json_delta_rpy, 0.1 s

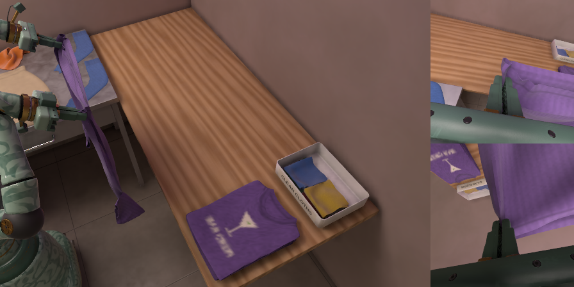R 550 -200 1312, 82 0 -57, 1 100 0, 3. L 550 198 1307, 82 0 -57, 0 -100 0, 3. Base. Camera 605 -983 1984, 26 59 -77, 90 -44 -3

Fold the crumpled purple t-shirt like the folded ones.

{"right": {"grip": 0.01}, "left": {"grip": 0.01}}
